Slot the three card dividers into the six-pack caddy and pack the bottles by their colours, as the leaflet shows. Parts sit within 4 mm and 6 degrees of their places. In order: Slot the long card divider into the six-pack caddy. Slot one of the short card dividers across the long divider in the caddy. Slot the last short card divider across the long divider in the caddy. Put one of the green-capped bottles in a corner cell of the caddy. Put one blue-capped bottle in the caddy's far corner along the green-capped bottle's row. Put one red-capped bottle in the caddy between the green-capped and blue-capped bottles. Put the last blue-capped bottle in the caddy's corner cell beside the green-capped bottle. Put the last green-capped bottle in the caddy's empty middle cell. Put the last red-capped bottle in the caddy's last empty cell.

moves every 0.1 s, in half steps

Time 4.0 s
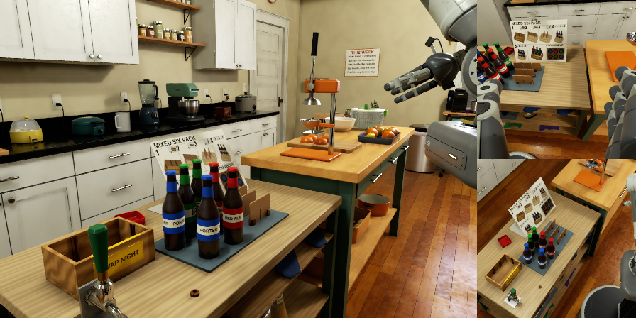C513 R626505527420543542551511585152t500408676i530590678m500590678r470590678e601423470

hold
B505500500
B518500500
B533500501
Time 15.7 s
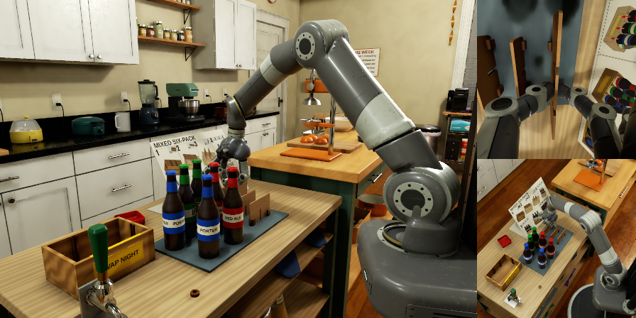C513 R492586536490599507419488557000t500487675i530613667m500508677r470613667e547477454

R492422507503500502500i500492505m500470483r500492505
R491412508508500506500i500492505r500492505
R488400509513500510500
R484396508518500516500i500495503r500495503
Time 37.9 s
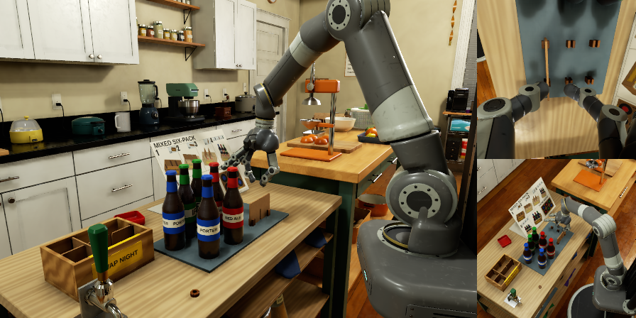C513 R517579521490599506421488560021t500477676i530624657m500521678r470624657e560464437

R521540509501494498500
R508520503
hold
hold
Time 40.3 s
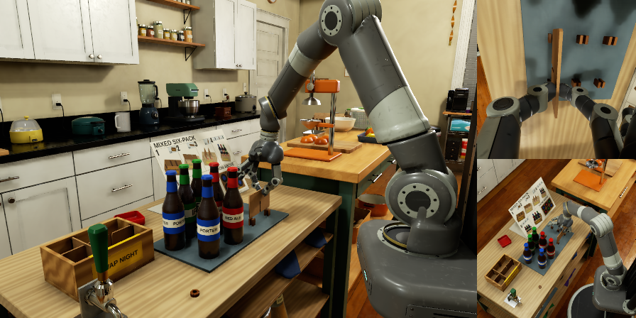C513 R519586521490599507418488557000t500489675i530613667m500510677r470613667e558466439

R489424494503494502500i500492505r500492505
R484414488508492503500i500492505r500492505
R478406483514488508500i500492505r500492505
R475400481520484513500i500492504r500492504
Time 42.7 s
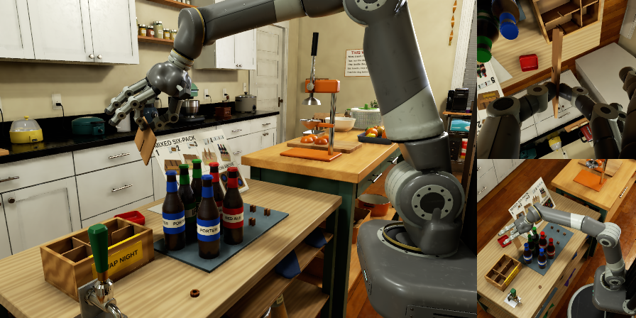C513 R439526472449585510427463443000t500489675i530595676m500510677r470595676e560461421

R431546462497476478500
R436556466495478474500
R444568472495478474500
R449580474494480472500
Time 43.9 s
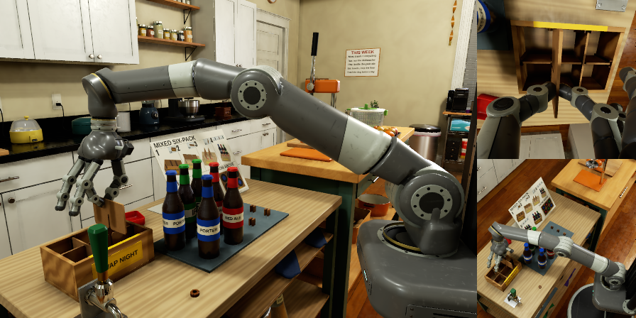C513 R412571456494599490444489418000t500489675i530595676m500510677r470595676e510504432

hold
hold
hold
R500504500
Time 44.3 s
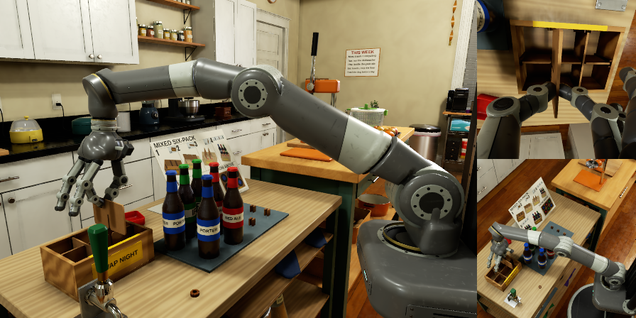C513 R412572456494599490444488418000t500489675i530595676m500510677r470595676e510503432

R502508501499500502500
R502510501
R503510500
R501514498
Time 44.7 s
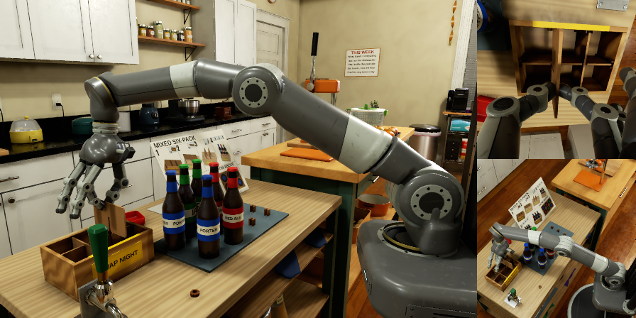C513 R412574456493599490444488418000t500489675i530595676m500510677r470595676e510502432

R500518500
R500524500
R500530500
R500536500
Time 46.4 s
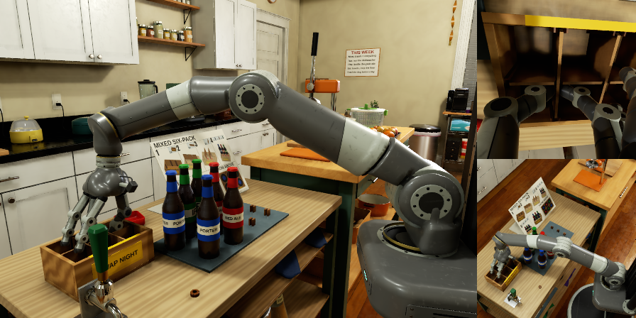C513 R412595456493599490444488418003t500486675i530595676m500513678r470595676e508506432

Ri500520489r500520489
Ri500522486r500522486
R502492501498502499500i500515489r500515489
R502470501i500511491r500511491
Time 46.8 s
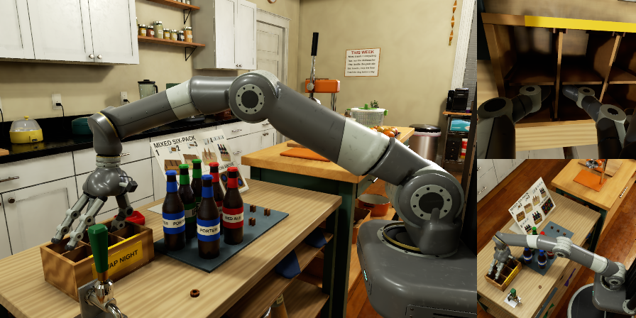C513 R412594455493599489443487419017t500479675i530617663m500519678r470617663e508506433

R505446504498504499500t500493500m500507500
R511428509495514496500t500487500m500513500
R519424515492522491500i500502498r500502498
R524428521489528489500m500508500
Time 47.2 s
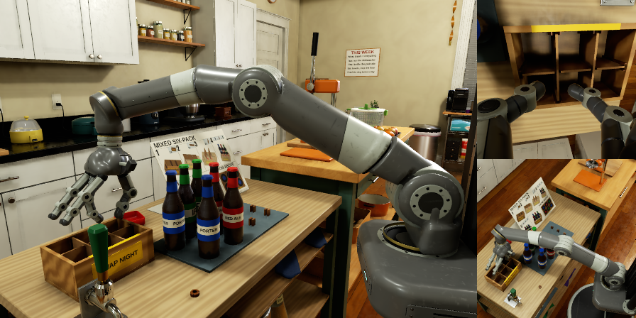C513 R414580457495599487435487425036t500470675i530624658m500529678r470624658e510503434

R526432522487532487500
R529432522487532487500
R529434522487532487500
R527434521487532487500
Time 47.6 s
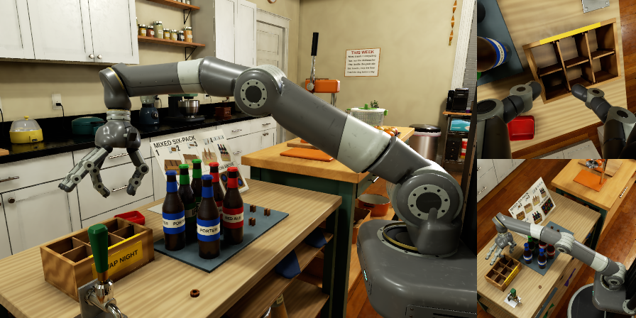C513 R420564462499598478418486444043t500466675i530624657m500532678r470624657e512503438

R529438522487532487500
R529442522486530489500
R530448523486530489500
R532456524485532491500
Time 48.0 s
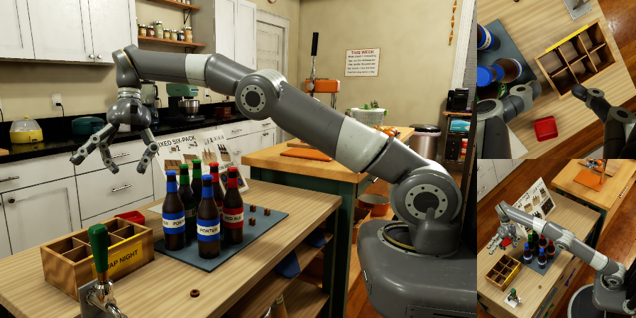C513 R426551467500595469406489467043t500466675i530624657m500532678r470624657e513506445

R533464523483532492500
R536472522485532493500
R535480524484530495500
R535488524482530497500
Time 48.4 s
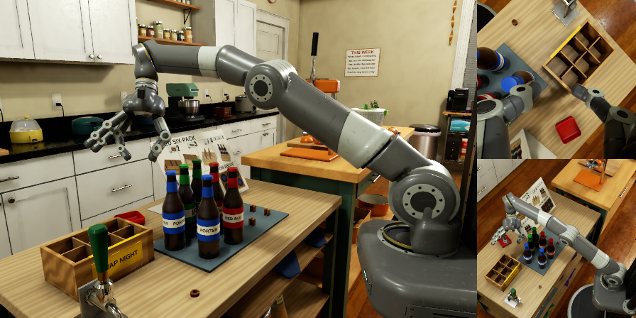C513 R433545471496591460401491489043t500466675i530624657m500532678r470624657e519499449

R533494526482532497500
R536498525484532498500
R536500525486530499500e534460496
R535500527484532501500e532464494
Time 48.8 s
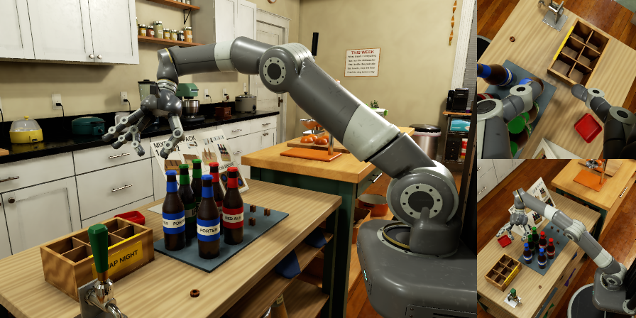C513 R441544477485585449402493517043t500466675i530624657m500532678r470624657e527490449

R533502526483532502500
R536502525483530502500
R537502524485530503500
R536504525486532505500
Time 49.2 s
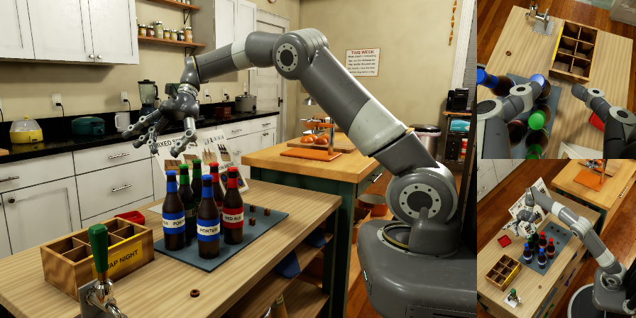C513 R448544483470578444409495541043t500466675i530624657m500532678r470624657e535482449

R537504524485532506500
R537506524485530506500
R536506525487530507500
R535506524487532507500
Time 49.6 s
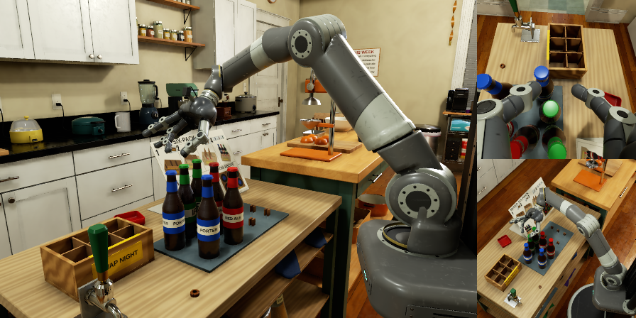C513 R455545487455570445420496560043t500466675i530624657m500532678r470624657e544476447

R536506522487532507500
R536506522487530507500
R531508519488526509500
R515518509492518507500
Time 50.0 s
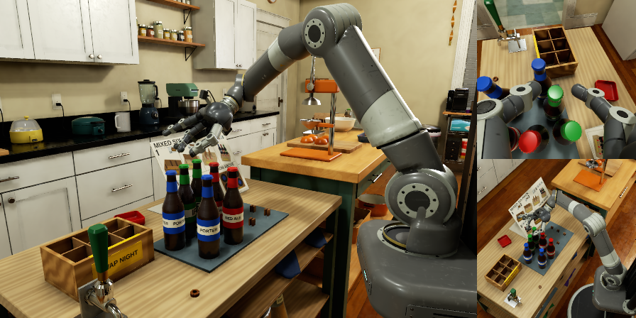C513 R462546493438561451437499578043t500466675i530624657m500532678r470624657e550471445

R504524501496510502500
R498516499
hold
hold
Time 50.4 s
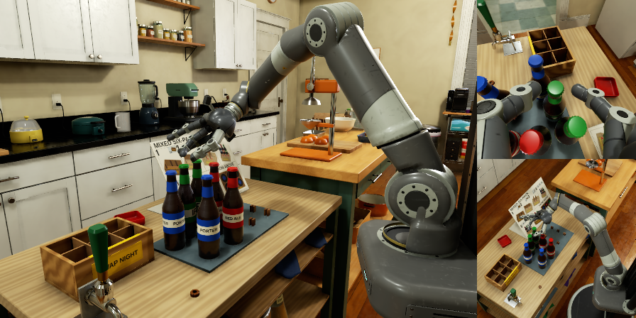C513 R464550493434559453442500582043t500466675i530624657m500532678r470624657e551471445

hold
R495508496
R490518493
R486526489
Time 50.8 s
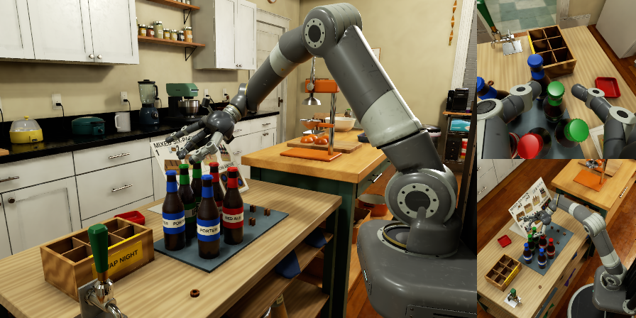C513 R462552493434559453442500582043t500466675i530624657m500532678r470624657e550471445

R486532489t500503500m500496500
R489532491t500504500m500495500
R494528495
R497520498t500504500m500495500
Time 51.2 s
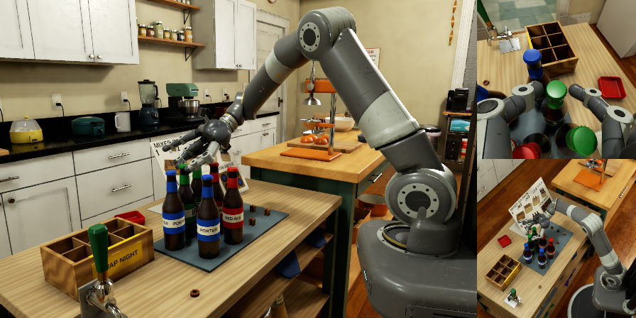C513 R460558491434559453442500581036t500469675i530624657m500528678r470624657e547473445

R500514500t500504500m500495500
R500508500
R500504500t500504500m500495500
R500502500t500503501m500495500
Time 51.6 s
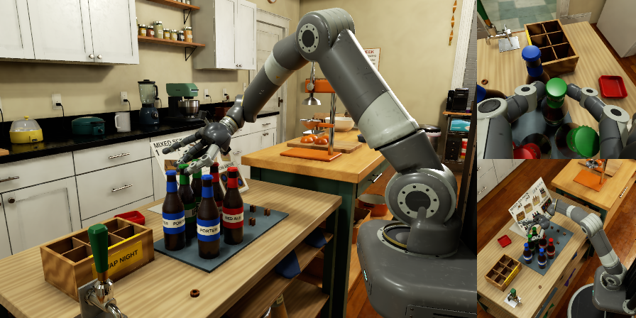C513 R460561491434559453442500582026t500473675i530624657m500523678r470624657e547474446

Rt500503501
Rt500504500m500500501
Rt500503499i500500501m500494498r500500501
Rt500511496i500496504m500481493r500496504
R500494500t500518493i500493506m500469486r500493506
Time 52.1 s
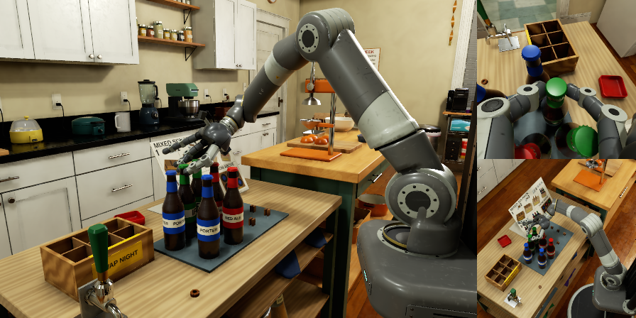C513 R460561491434559453442500582021t500475676i530624657m500520678r470624657e547474446

R500484500t500520491i500493506m500468484r500493506
R494464501t500522491i500492506m500468484r500492506
R489448501i500492506r500492506
R479432504500502500500i500492506r500492506e501492486
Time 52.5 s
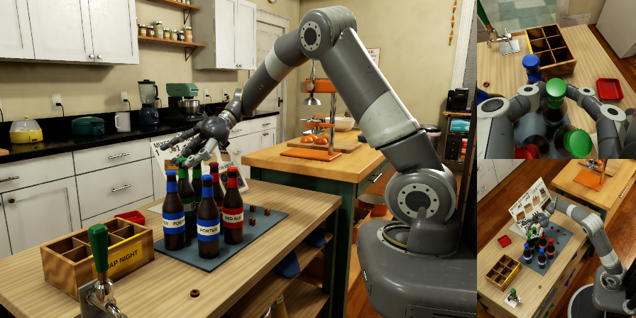C513 R458554491434559453442500582019t500476675i530615665m500519678r470615665e548473445

R464424508500504500500i500492505r500492505
R444424510500504500500i500492505r500492505
R431428510499506502500i500492505r500492505
R421438505500508503500i500492505r500492505
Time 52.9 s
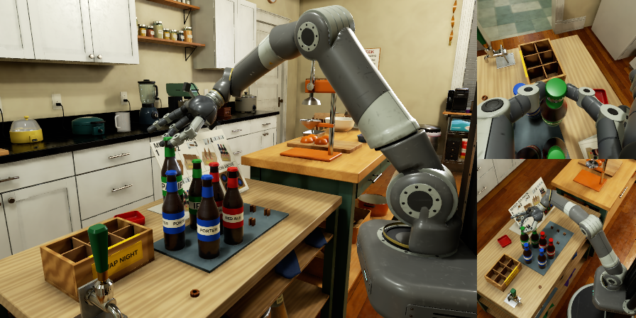C513 R449540493433559455444501583019t500476675i530606671m500519678r470606671e545473443

R415450493500508503500
R414464474500508503500
R416480458502510501500
R425490437500510503500
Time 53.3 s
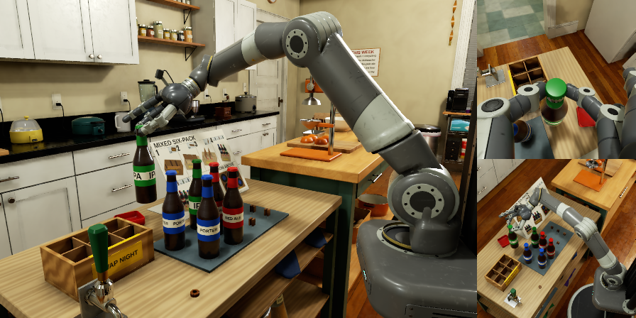C513 R428531488431560459450500586019t500476675i530600675m500519678r470600675e538477441

R438500422500510503500
R454510422499510502500
R466514426500508500500e501486450
R478520443502506501500
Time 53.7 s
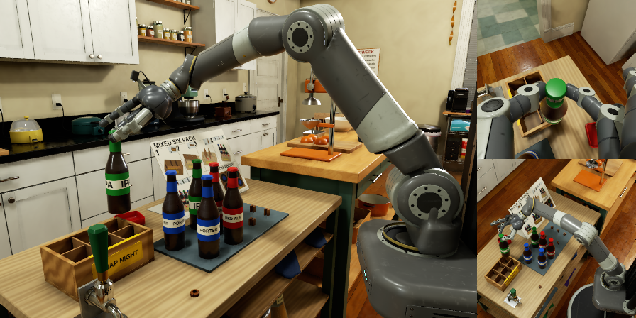C513 R416533472428559463455501589019t500476675i530599675m500519678r470599675e537474431

R486522462502504501500
R496516482
R498510493500502500500
R500504497
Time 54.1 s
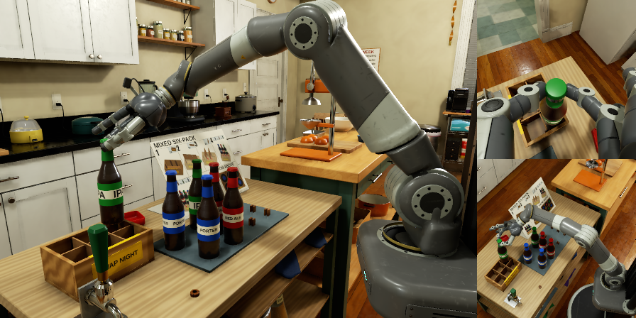C513 R414537466427559465457500590019t500476675i530599675m500519678r470599675e537473427

hold
R503496500
hold
hold
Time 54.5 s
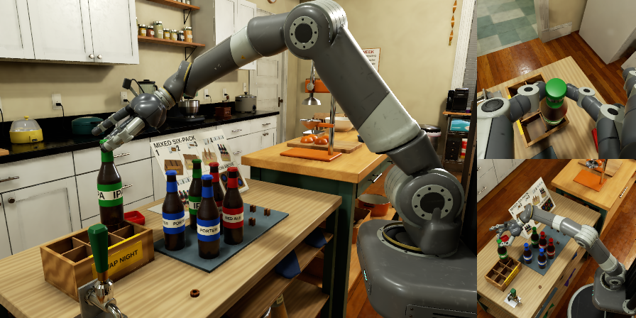C513 R414537466427559466457500590019t500476675i530599675m500519678r470599675e537473427

hold
R503502500
R503504500
R501506498
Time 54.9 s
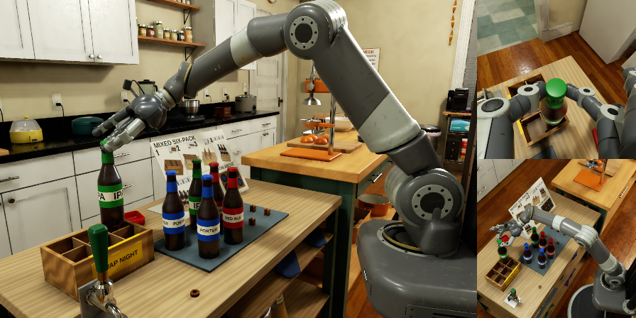C513 R414538466427559466457500590019t500476675i530599675m500519678r470599675e537473427

R502508501
R502512501
R502516501
R503522500
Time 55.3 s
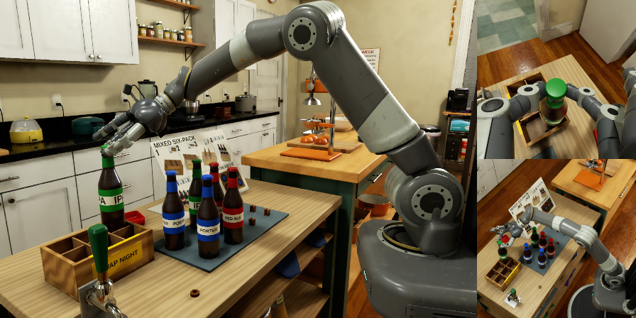C513 R414542466427559466457500590019t500476675i530599675m500519678r470599675e536474428

R503528500
R500532500
R500538500
R503542500
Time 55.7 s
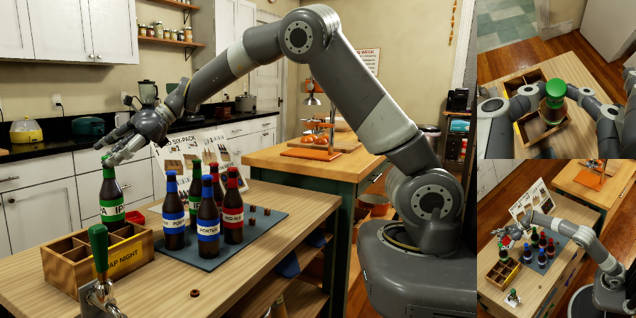C513 R414548466427559465457500590019t500476675i530599675m500519678r470599675e535476428

R503542500
R502534501
R503530500
R501522498
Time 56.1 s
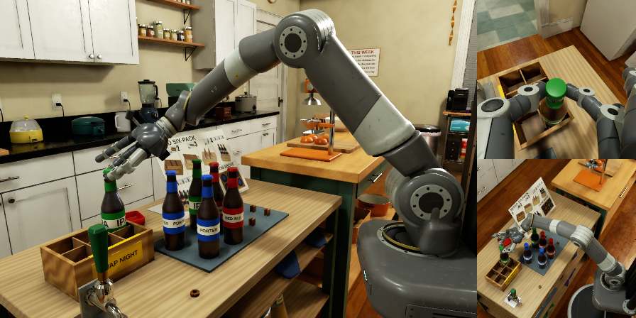C513 R414558466427559465457500590019t500476675i530599675m500519678r470599675e532478430

R500514500t500516494m500475489
R502506501t500505498m500491497
R502502501t500499500m500501500
Rt500498500m500502500
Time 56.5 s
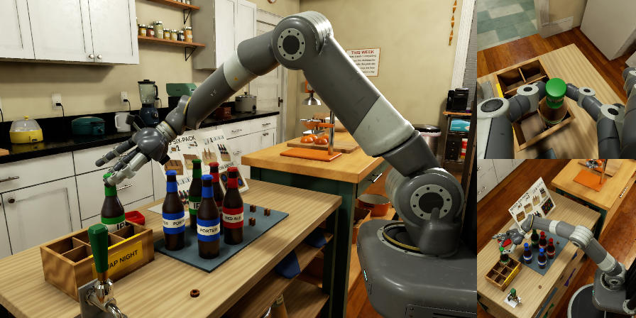C513 R414561466427559466457500590023t500475675i530599675m500521678r470599675e531478430

Rt500497500m500503500
Rt500496500m500503500
Rt500491500i500512492m500510500r500512492
Rt500492500i500518488m500509500r500518488
Rt500496500i500519487r500519487
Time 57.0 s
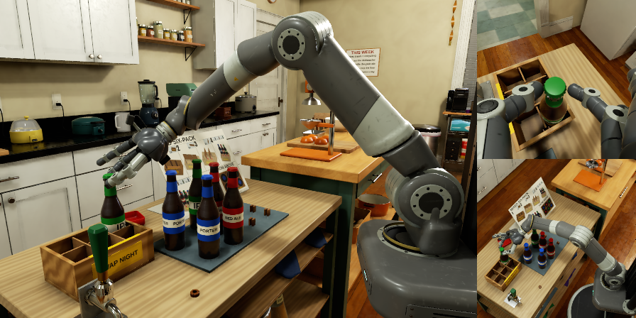C513 R414561466427559466457500590038t500467676i530608669m500529678r470608669e531478430

R503496500i500515489r500515489
R510478503i500509493r500509493
R520458507t500499500i500505495m500502500r500505495
R543452513m500501500r500503497
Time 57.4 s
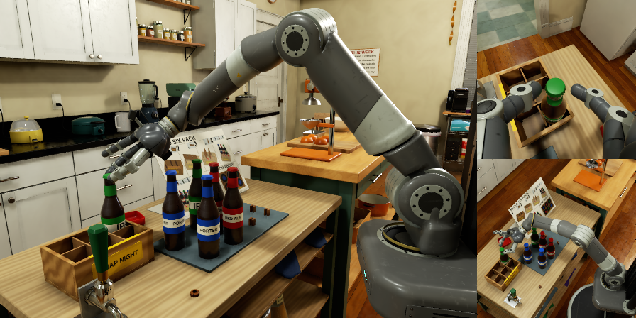C513 R416556467427559466457500590042t500466676i530623659m500532678r470623659e534476430

R565458517i500502498m500501500
R582468518
R593482516
R598490517
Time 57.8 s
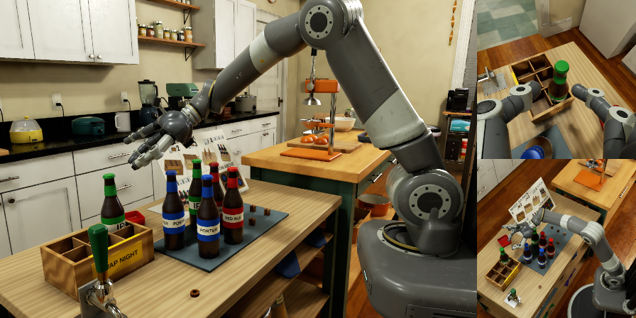C513 R433549471426559466458499591044t500465676i530625656m500532678r470624657e547468429

R599490518
R595490517
R586494516
R558508509
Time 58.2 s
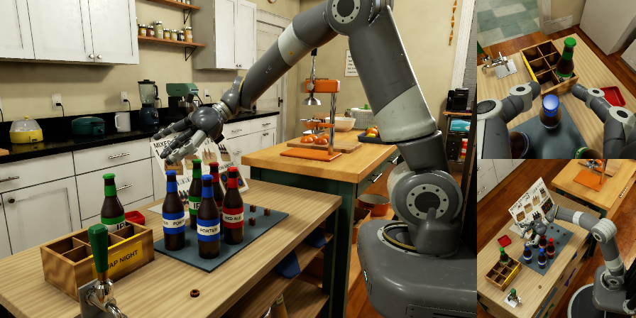C513 R454547475426558466458499591044t500465676i530625657m500532678r470624657e560462428

R529518502
R508516499
R503508500
hold
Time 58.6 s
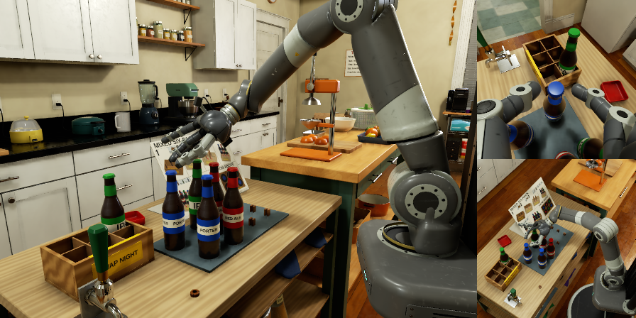C513 R458550475427559466457500590044t500465676i530625657m500532678r470624657e560462428

hold
R494508498
R489518494
R485526493e477510500
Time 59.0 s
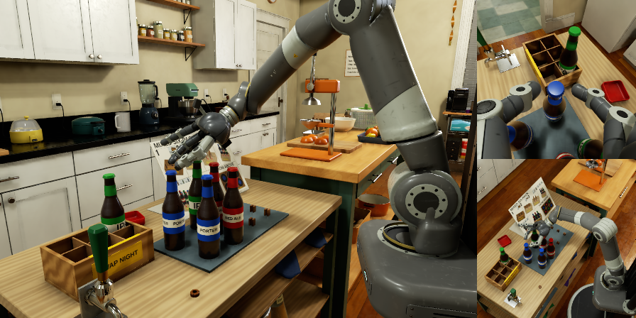C513 R457552474427559465457500590044t500465676i530625657m500532678r470624657e559463429

R483530492t500504500m500496500
R486532492m500495500
R492528497t500504500m500495500
R497520500t500504500m500495500
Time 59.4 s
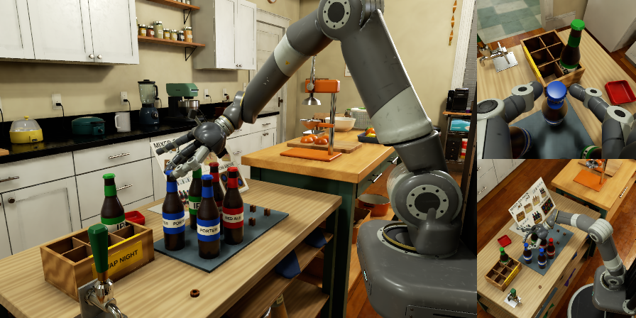C513 R454558473427559465457500590037t500468676i530625657m500528678r470624657e554465430

R500514500t500504500m500495500
R500508500t500504500m500495500
R500504500t500504500m500495500
R500502500t500504500m500495500
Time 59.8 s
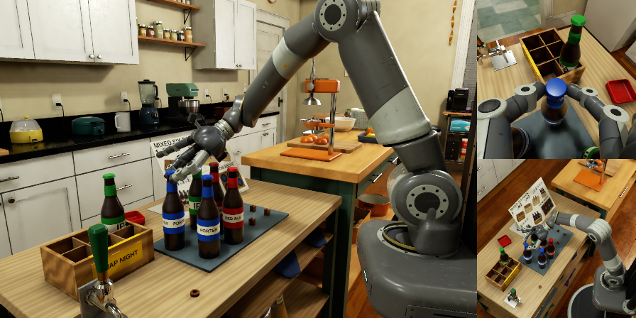C513 R454560473427559466457500590027t500473675i530625657m500523678r470624657e553466430

Rt500504500m500495500
Rt500504501m500499500
Rt500503499i500499501m500493497r500499501
Rt500511496i500494505m500481492r500495505
R500494500t500518492i500493506m500469485r500493506
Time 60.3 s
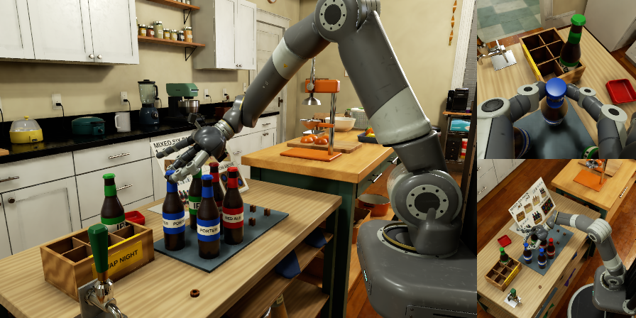C513 R454561473427559466457500590021t500476675i530622659m500520678r470623659e553466430

R500486500t500520491i500492506m500468484r500493506
R501466498t500521492i500492506m500468485r500492506
R504446495t500520492i500492506m500468485r500492506
R507426490i500492505r500492506
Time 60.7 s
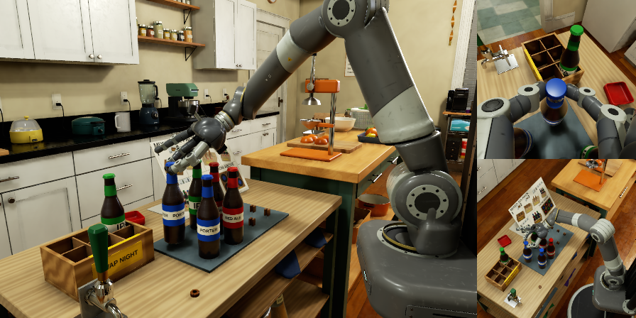C513 R454553472427559466457500590019t500477675i530613666m500519677r470613666e557464428

R506416482i500492505r500492505
R503414470500498500500i500492505r500492505
R494420458500496500500i500492505r500493504
R477436445i500492505r500493504
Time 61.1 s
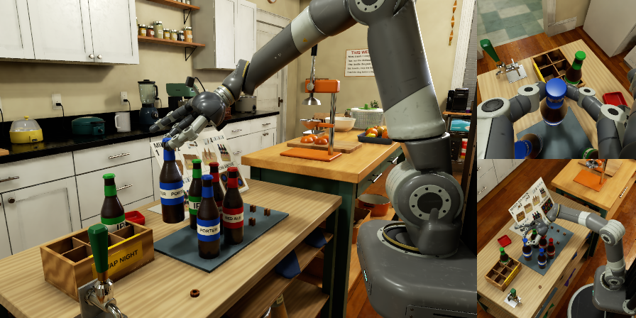C513 R454535465427559465456500590019t500477675i530603672m500519677r470604672e567460423

R460454437500496500500i500491504
R442474435
R425486440499496502500i500495502r500497501
R413496449499496502500
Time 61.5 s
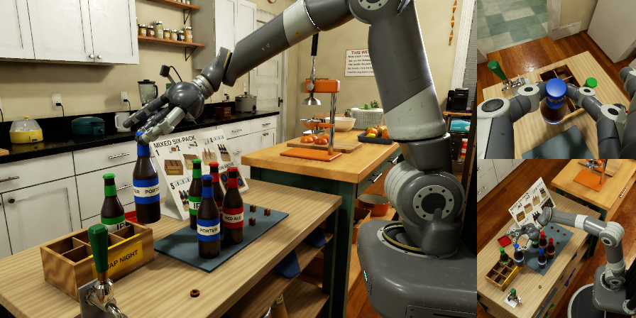C513 R439530451429559462454500589019t500477675i530595676m500519677r470599675e566460420

R406500458r500497501
R402502467500498503500r500496501
R401502474500496503500
R400504476
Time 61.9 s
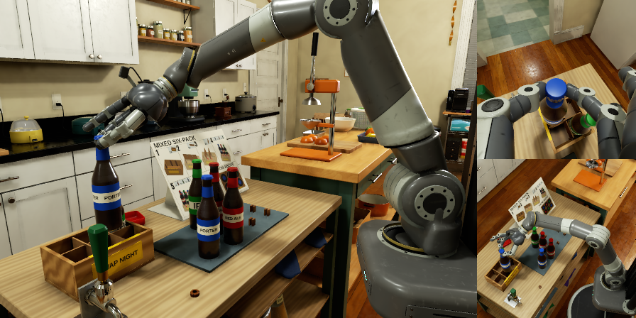C513 R420531444430559461451500587019t500477675i530594676m500519677r470595676e550465421

R401506477499498502500e420542496
R412508480
R423512486500500503500
R443516492500500503500
